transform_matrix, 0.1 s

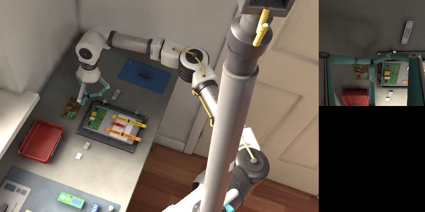R 713 -65 791, -2 10 -100, -100 -3 2, 11, tips 0 -11 167, 10 6 167, -11 7 168. Camera -29 344 2037, 37 -42 -83, -62 -77 11
matrix: 0.023 -0.999 -0.022 0.713 -0.995 -0.025 0.097 -0.065 -0.097 0.020 -0.995 0.791; gripper: 0.011; thumb: 0.000 -0.011 0.167; index: 0.010 0.006 0.167; middle: -0.011 0.007 0.168

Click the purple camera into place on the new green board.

matrix: -0.300 -0.954 0.009 0.677 -0.949 0.300 0.100 -0.065 -0.098 0.021 -0.995 0.792; gripper: 0.000; thumb: 0.000 -0.005 0.164; index: 0.003 0.002 0.163; middle: -0.004 0.002 0.163
